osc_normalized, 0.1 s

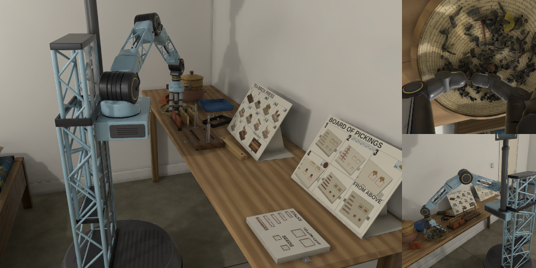R 318 768 794, -1 -7 -100, -7 -99 7, 8, tips 0 -17 158, 30 124 157, 0 14 161, -30 124 157. Base. Camera 249 -1472 1520, 9 92 -38, 100 -10 1

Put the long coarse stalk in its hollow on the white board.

[0.000, -0.001, -0.010, 0.000, 0.000, 0.000, 0.89, 0.000, 0.000, 0.000, 0.000, 0.000, 0.000, 0.000, 0.000, 0.000, 0.000, 0.000, 0.000, 0.000, 0.000, 0.000]
